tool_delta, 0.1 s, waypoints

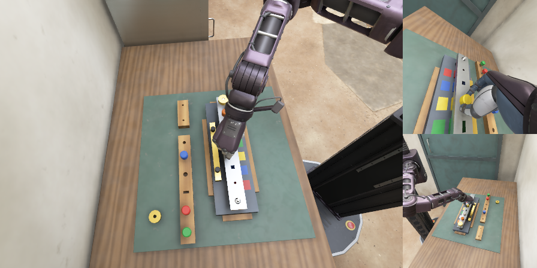R 61 520 218, 1 100 4, -44 4 -90, 10, tips 13 23 105, 13 54 106, 6 38 52, -8 35 47, -18 35 44. Base. Camera 599, -3 89 46, 100 3 0

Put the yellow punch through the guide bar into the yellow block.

R500500500499500500504t500498500i500502500m500500500r500500500l500500500 B500500501
